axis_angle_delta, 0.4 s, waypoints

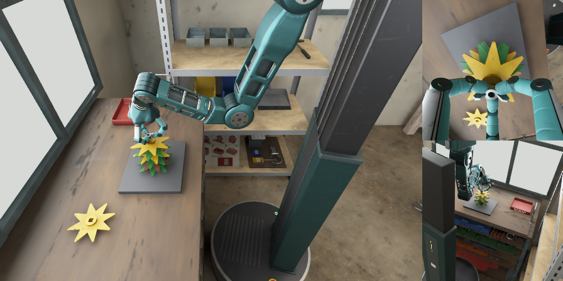R 473 74 961, 0 0 -100, -81 59 0, 14, tips 0 -16 135, 12 7 134, -13 8 135. Base. Camera 118 628 1518, 17 -72 -67, -97 -23 0

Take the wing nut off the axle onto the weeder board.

position: 0.0 0.1 1.1; rotation: -0.12 -0.94 0.32 0.1; gripper: 0.0; thumb: 0.0 0.9 -0.5; index: -0.9 -0.5 -0.6; middle: 1.4 -0.9 -1.0
base: 0.0 0.0 0.0
